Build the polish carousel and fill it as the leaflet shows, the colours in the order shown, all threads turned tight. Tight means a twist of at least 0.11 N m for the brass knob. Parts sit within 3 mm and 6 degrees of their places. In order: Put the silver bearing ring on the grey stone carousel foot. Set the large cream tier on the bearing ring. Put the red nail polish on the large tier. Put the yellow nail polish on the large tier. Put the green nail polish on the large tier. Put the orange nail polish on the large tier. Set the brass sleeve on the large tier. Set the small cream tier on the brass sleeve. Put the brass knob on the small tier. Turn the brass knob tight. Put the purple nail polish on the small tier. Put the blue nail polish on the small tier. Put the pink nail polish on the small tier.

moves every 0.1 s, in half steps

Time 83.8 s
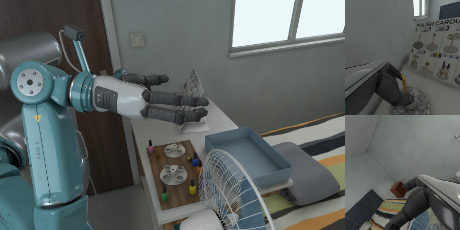C530 R502543340585518550550506414096t515488623i521606624m504606625e448600307 L452666608543587475452499412029t515483625i515423626m507456574e388635536

L509434456498504498500t500498500i500501500m499500500
L515444430496508496500t500495499i501505499
L520456410494510494500t500501500i500499500m500500501
L524466400492512492500
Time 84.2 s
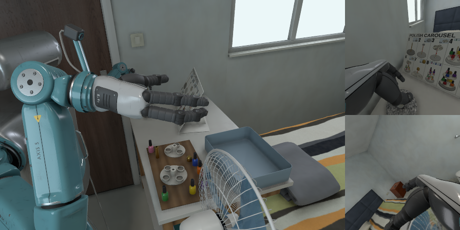C530 R502543340585518550550506414096t515488623i521606624m504606625e448600307 L455654597544586473449499414022t516479624i516428625m506456574e384640532

L524474396492512494500
L524476394494512494500
L524478392494514494500
L526484392492516492500
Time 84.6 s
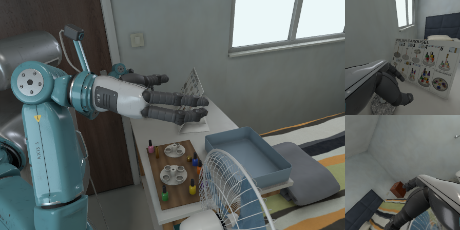C530 R502543340585518550550506414096t515488623i521606624m504606625e448600307 L460648573545582466442498419025t515481624i515426625m506456574e382648525

L526492392490516492500
L526500392490514492500
L526508392492514492500
L526514392492514494500
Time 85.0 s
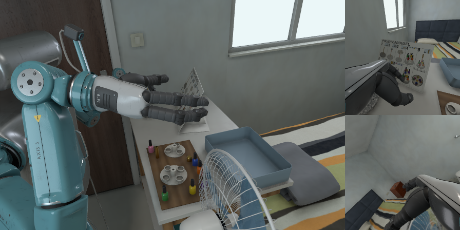C530 R502543340585518550550506414096t515488623i521606624m504606625e448600307 L465647550546578457434497425025t515481624i515426625m506456574e382655517

L526520392494514494500
L524526394494514494500
L524532396494512494500
L524536398494512494500
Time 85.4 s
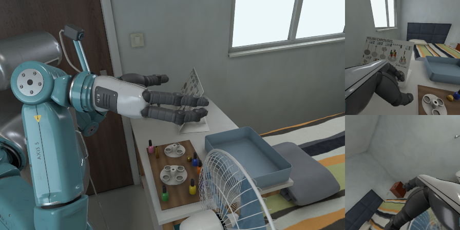C530 R502543340585518550550506414096t515488623i521606624m504606625e448600307 L471652527545574450428497431025t515481624i515426625m506456574e381662507

L524538398494512494500
L522542400494510494500
L522546402494510494500
L524548402494510494500e473510460
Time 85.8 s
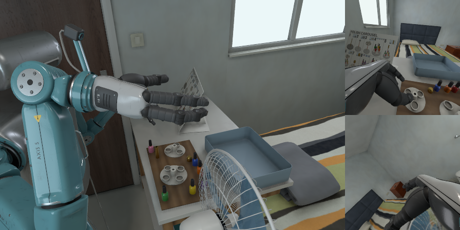C530 R502543340585518550550506414096t515488623i521606624m504606625e448600307 L475660508544571445423498436025t515481624i515426625m506456574e379667493

L522550402496510496500e462500485
L520552404496508496500e464498493
L522554406494508496500e474500490
L522558406494510494500e484500492
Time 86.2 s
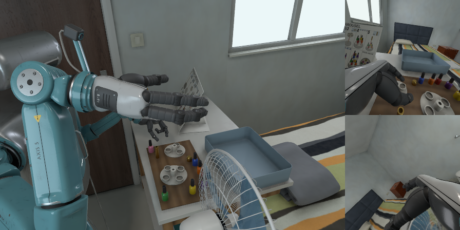C530 R502543340585518550550506414096t515488623i521606624m504606625e448600307 L480672485542567439418499442025t515481624i515426625m506456574e373667490

L519554414496510494500e490500496
L515546428496508496500e496500500
L511532448498506498500e502500496
L507520468498504498500e502502492
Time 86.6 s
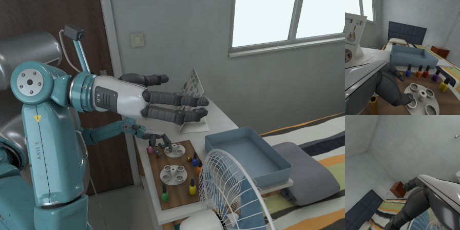C530 R502543340584518550550506414096t515488623i521606624m504606625e448600307 L483681470540564435415500447025t515481624i515426625m506456574e372667489

L504510484e502502492
L502506492e500500496
hold
hold
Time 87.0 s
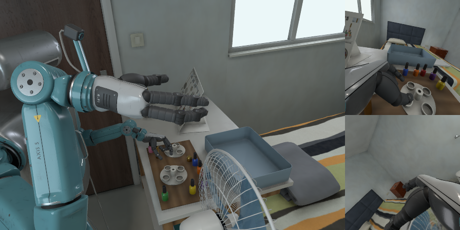C530 R502543340584518550550506414096t515488623i521606624m504606625e448600307 L484683467540563434415500448025t515481624i515426625m506456574e372667488

hold
L506506492
L512516482e510502500
L521526470e516504500
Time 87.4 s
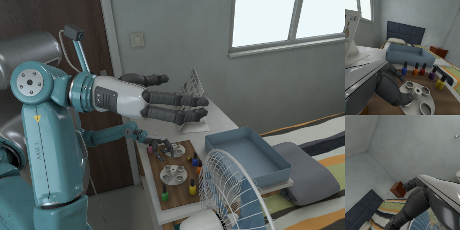C530 R502543339585518550550506414096t515488623i521606624m504606625e448600307 L486685465540563434415500448025t515481624i515426625m506456574e373668487

L525532462e522504498
L523532462e522504496
L519526470e518504492
L514520478e514502492
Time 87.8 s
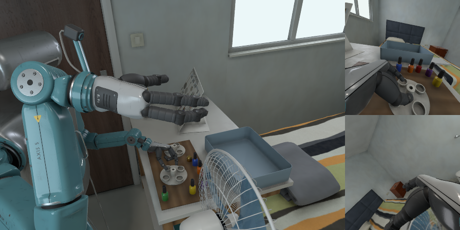C530 R502543340585518550550506414096t515488623i521606624m504606625e448600307 L490690458540563434415500448025t515481624i515426625m506456574e377668487

L512516482t500497500i500502500e512502494
L510514484t500495500i500504500e510500500
L508512486e508500502
Lt500496500i500504500
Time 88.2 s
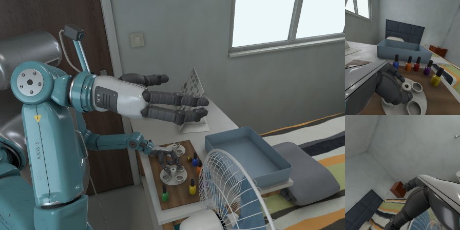C530 R502543340585518550550506414096t515488623i521606624m504606625e448600307 L492694454540563434415500448019t516476624i515429625m506456574e380669486

Lt500496500i500504500
L500500500
Lt500496500i500504500
Lt500496500i500504500
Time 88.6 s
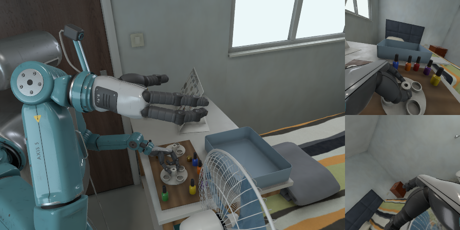C530 R502543340585518550550506414096t515488623i521606624m504606625e448600307 L492694454540563434415500448013t516473624i515433625m506456574e380669486

Lt500496500i500504500
Lt500499500i500501500
Lt500494498i501505498m500500499
Lt500489497i501510497m500500497
L500492500t500487496i501512496
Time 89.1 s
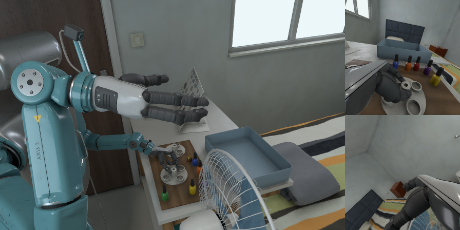C530 R502543340585518550550506414096t515488623i521606624m504606625e448600307 L492694454540563434415500448010t515471624i515435625m507456572e380669486

L500476500t501488497m500500497
L500456508500498500500i502512497m500500497
L498440522500496500500m500500497
L493432546500492500500i502511497m500500497
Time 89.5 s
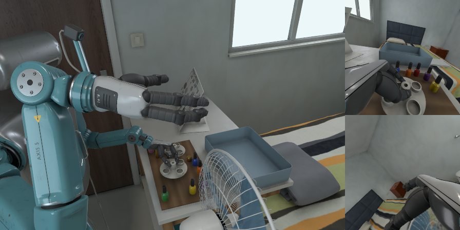C530 R502543339585518550550506414096t515488623i521606624m504606625e448600307 L492684458542563435416500446010t515471624i516435625m507456569e380668487

L489434572500484500500
L486442590500480500500m500500497
L486450600500478500500
L486454604500476500500m500500497
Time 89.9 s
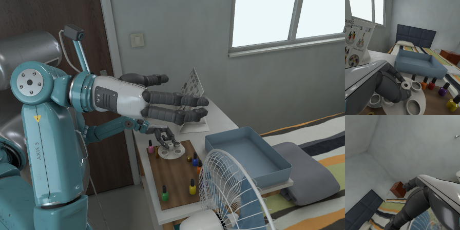C530 R502543340584518550550506414096t515488623i521606624m504606625e448600307 L489672477551563442425500434010t515471624i516435625m507456565e378667493

L486458604500476500500e487488536
L486458604500478498500
L486456604500478500500m500499498
L484458604500476500500
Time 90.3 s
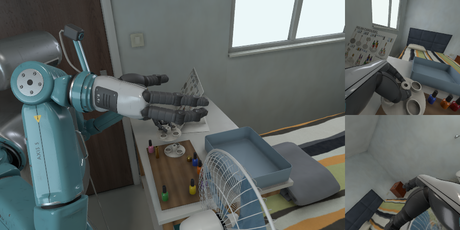C530 R502543340584518550550506414096t515488623i521606624m504606625e448600307 L487663500560563451437500423011t515471624i516435625m507455563e375664500

L480460604500476500500
L478462604500476500500
L476462606502476500500
L472466606502476500500
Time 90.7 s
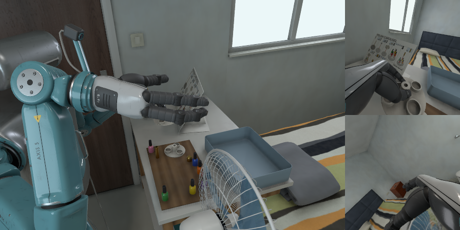C530 R502543340584518550550506414096t515488623i521606624m504606625e448600307 L483656519567563460449500414011t515471624i516435625m507455562e374661506

L470470606500476500500
L466472603500476500500e489482530
L464474603500476500500e488480528
L460476603500476500500
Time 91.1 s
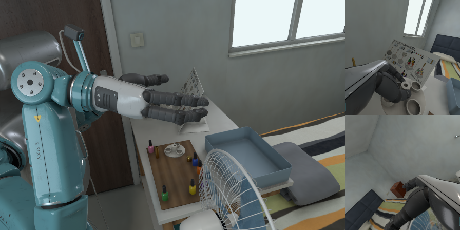C530 R502543340584518550550506414096t515488623i521606624m504606625e448600307 L475649545573563473466500406011t515471624i516435625m507455562e372657512

L458478603502476500500
L454482601502476500500
L452484601500476500500
L448486599500476500500
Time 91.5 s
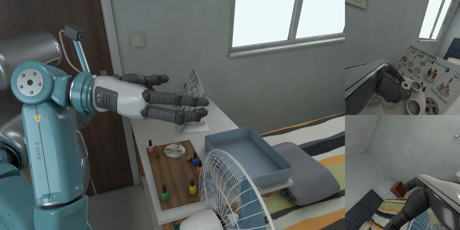C530 R502543340584518550550506414096t515488623i521606624m504606625e448600307 L465645567577563486483500402011t515471624i516435625m507455562e371654516

L448486599500476500500
L446488599500476500500
L446488599502476502500e496482524
L448490599502476502500t502488497e498478526
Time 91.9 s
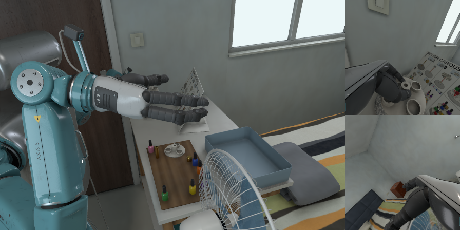C530 R502543340584518550550506414096t515488623i521606624m504606625e448600307 L454643588577563499499500400011t515471624i516436625m507455562e370651520

L450492599500476500500
L464498591500478500500
L489510578502482500500
L509516554502486500500
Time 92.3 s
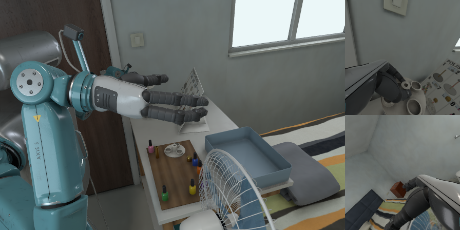C530 R502543340584518550550506414096t515488623i521606624m504606625e448600307 L449644607577563510513500401011t516471624i516435625m507455562e373647525

L518516524
L516512506
L510506500
hold
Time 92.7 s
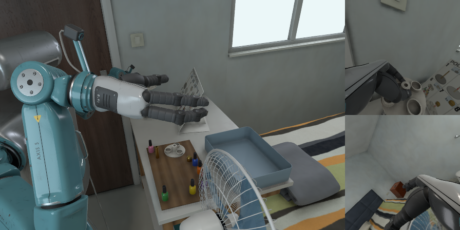C530 R502543340585518550550506414096t515488623i521606624m504606625e448600307 L451646609577563512515500401011t516471624i516435625m507455562e376646526

hold
hold
L500502500500502500500
L500506498500506502500
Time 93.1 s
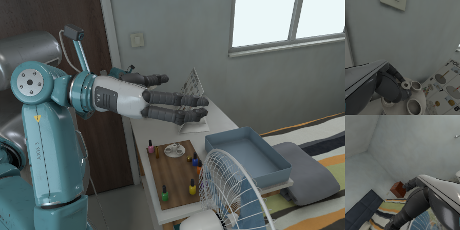C530 R502543340585518550550506414096t515488623i521606624m504606625e448600307 L451646608577563511514500401011t516471624i516435625m507455562e376646526

L500508498500506502500
L502508498500504502500
L502510500
L500510500
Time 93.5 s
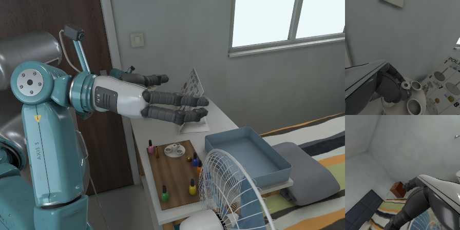C530 R502543340585518550550506414096t515488623i521606624m504606625e448600307 L452648608576564509512500401011t516471624i516435625m507455562e375646526

L498512500
L500512500
L500512500
L500510500
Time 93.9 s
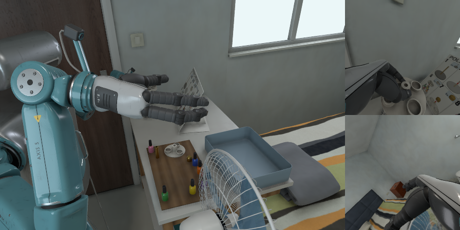C530 R502543340584518550550506414096t515488623i521606624m504606625e448600307 L452651608576564509512500401011t516471624i516435625m507455562e375647526

L500510500
L500510500
L500508500
hold
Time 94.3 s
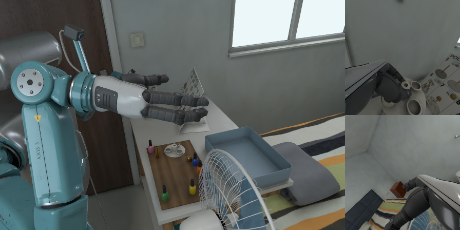C530 R502543340585518550550506414096t515488623i521606624m504606625e448600307 L452653608576564509512500401011t516471624i516435625m507455562e375647525

hold
hold
L500512500
L500526498
L500550498
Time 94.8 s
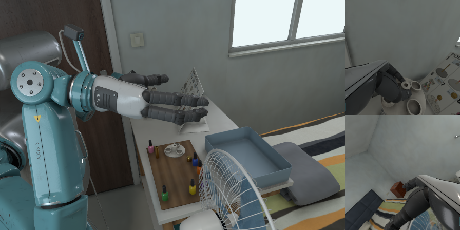C530 R502543340585518550550506414096t515488623i521606624m504606625e448600307 L452655608576564509512500401011t516471624i516435625m507455562e375648524

L500566500
L500578500e498514484
L500582500
L500580500
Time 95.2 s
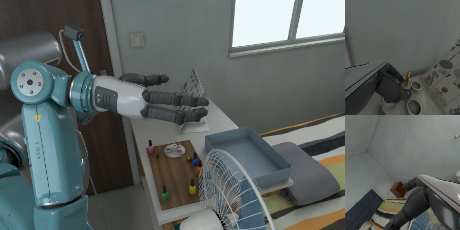C530 R502543340584518550550506414096t515488623i521606624m504606625e448600307 L452668608576564509512500401011t516471624i516436625m507455562e375651521

L500576500
L500560500
L500544500
L500530500
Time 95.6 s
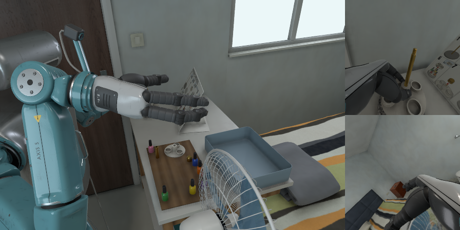C530 R502543340584518550550506414096t515488623i521606624m504606625e448600307 L452683608576564509512500401011t516471624i516436625m507455562e377653519

L500522500
L500512500
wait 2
Lt501491497i501508498
Lt500497499i500503499
Lt500501500i500499500
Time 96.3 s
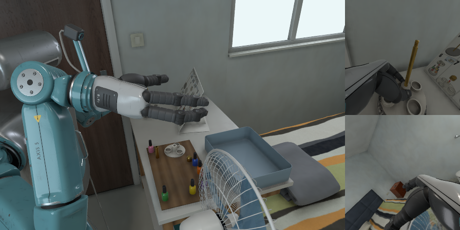C530 R502543340585518550550506414096t515488623i521606624m504606625e448600307 L452687608576564509512500401012t516472624i515434625m507455562e378653519

Lt500501500i500499500
Lt500502500i500498500
Lt500502500i500498500
Lt500506500i500495500m500501502
Lm500501506
Lm500500507
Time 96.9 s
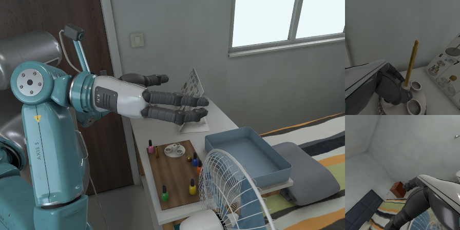C530 R502543340585518550550506414096t515488623i521606624m504606625e448600307 L452687608576564509512500401019t516476624i515430625m507456564e378653519

Lm500500506
L498500500m499500506
L490496498
L478492496
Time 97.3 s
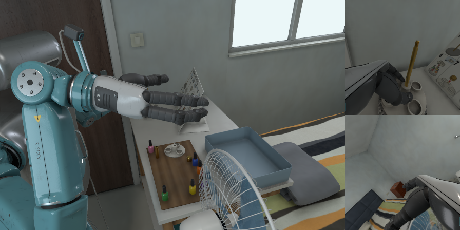C530 R502543340584518550550506414096t515488623i521606624m504606625e448600307 L451686608576564509512500401022t515479624i515428625m506456573e377654518

L464486485
L460478473m500500501
L479474450
L509472430
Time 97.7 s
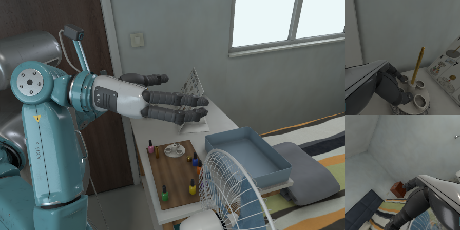C530 R502543340585518550550506414096t515488623i521606624m504606625e448600307 L444683604576564509512500401022t515479624i515428625m506456574e369656513

L535476421
L553484425
L559498441
L559510461
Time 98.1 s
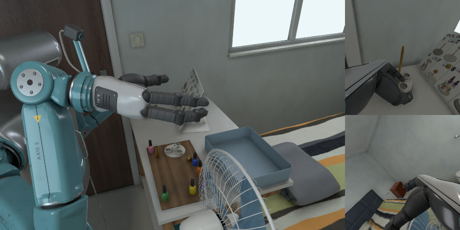C530 R502543339585518550550506414096t515488623i521606624m504606625e448600307 L454679587576564510512500401022t515479624i515428625m506456574e374663503

L546516481
L530514495
L514508500
hold
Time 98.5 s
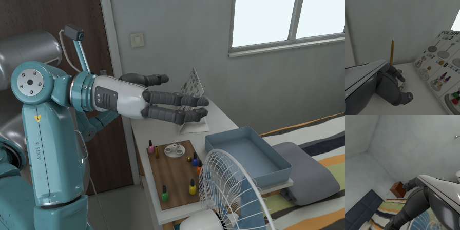C530 R502543340585518550550506414096t515488623i521606624m504606625e448600307 L461682585576564509512500401022t515479624i515428625m506456574e380664501

L500500500500502500500
L500500500
hold
hold
Lt500501500i500498501m500500501
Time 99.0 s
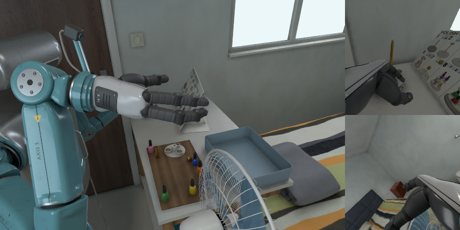C530 R502543340584518550550506414096t515488623i521606624m504606625e448600307 L461682585576564509511500401022t515479624i515428625m506456574e380664501

Lt499508501i501490502m500499509
Lt499520502i502479502m499486535
Lt500527500i506473499m498463547
Lt501524497i506479497m499443537
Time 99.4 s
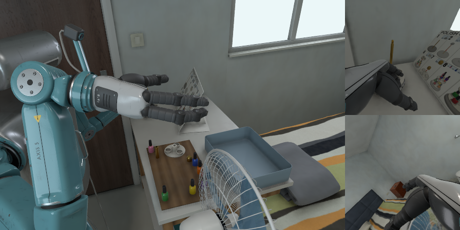C530 R502543340585518550550506414096t515488623i521606624m504606625e448600307 L461682585576564509511500401070t515502626i519402626m504433618e380664501

Li506488497m502458515
Lt500507498m502475501
Lm502488499
hold
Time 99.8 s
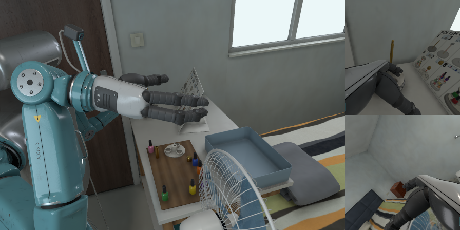C530 R502543340585518550550506414096t515488623i521606624m504606625e448600307 L461682585576564509511500401096t515512623i524394624m506397625e380664501

Lm500497500
hold
L504498494t500489501i500505501m500507500
L510494482500504500500t500484501i500511501m500512500
L521488458500510500500t500485501i500512501m500513500e488502494
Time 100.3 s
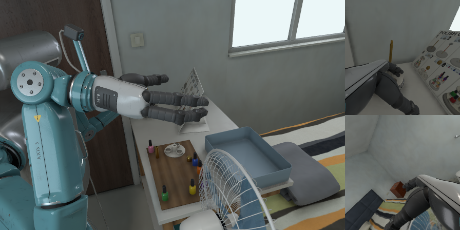C530 R502543340585518550550506414096t515488623i521606624m504606625e448600307 L462681583576564508510500401087t515502624i524400626m506401625e380664501

L533482433500518500500t500487500i500512500m500512500
L541476415498522498500t500487500i500511500m500512500
L548474405498522498500t500487500i500511500m500512500
L550472403500522498500t500488500i500511500m500512500
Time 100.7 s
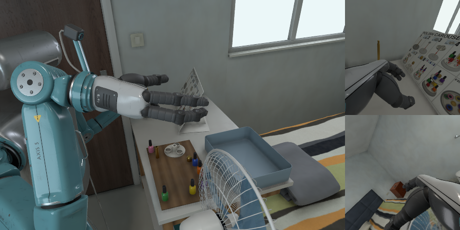C530 R502543340585518550550506414096t515488623i521606624m504606625e448600307 L470676566577564497496500400055t515486624i524416626m506417625e378665497

L550472403500522500500t500490500i500511500m500512500
L550474403498522500500t500492500i500512500m500511500
L552476401498522500500t500500499i500502500m500501500
L552476401500524498500t501495499i500503499m500503499
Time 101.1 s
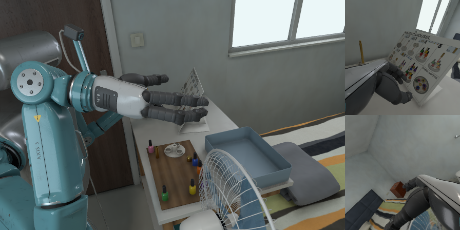C530 R502543340585518550550506414096t515488623i521606624m504606625e448600307 L479672548576563487483499401033t515476624i524428626m506429625e381667492

L550478401500524498500t500498500i500504500m500503500e516504490
L550480401498526498500t500498500i500504500m500503500e516502498
L552480401498526498500t500494499i500505499m500504499e514496518
L552482403500528498500t500501500i500501500m500500501e520494520
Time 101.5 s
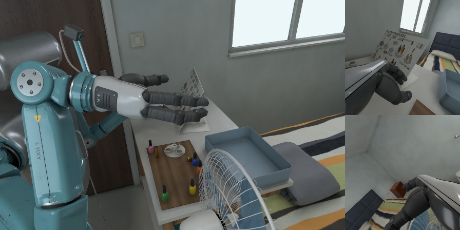C530 R502543340585518550550506414096t515488623i521606624m504606625e448600307 L491666523573562472464500407027t515473624i524432625m506432625e384668492

L552486403500528500500t500497500i500502500m500502500e528496506
L552488401498528500500t500503501i500499501m500499501e538498497
L552492399498530498500t500502501i500499500
L552494399498530498500m500499500
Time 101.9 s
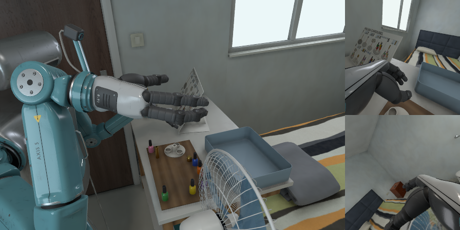C530 R502543340585518550550506414096t515488623i521606624m504606625e448600307 L501664505567562459448500415026t515473624i524433626m506432625e392667492

L554496401500530498500
L554498399500528498500
L554498399498526500500e552492487
L552500399498524500500e552486503
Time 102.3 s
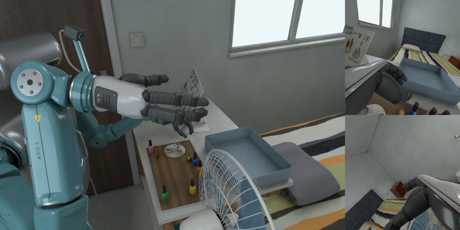C530 R502543340585518550550506414096t515488623i521606624m504606625e448600307 L512663483557561446431500427028t515475625i524432625m506432625e402666489

L552504401500524498500e552484501
L550510411500520498500e550484493
L545518425498514500500e544484495
L533520447e530488493
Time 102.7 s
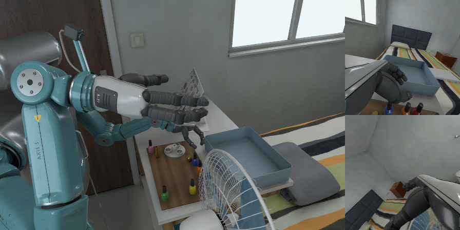C530 R502543339585518550550506414096t515488623i521606624m504606625e448600307 L523665461548561437420500440028t515475625i524432625m506432625e413663488

L521516468500502500500
L510510484
L504506494e504498504
L502504498e502498510
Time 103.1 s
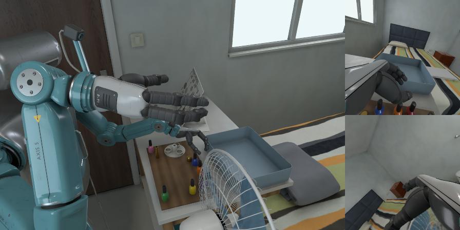C530 R502543339585518550550506414096t515488623i521606624m504606625e448600307 L526668456547561436420500440028t515475625i524432625m506432625e415662487

hold
hold
hold
L500510494
L500522486
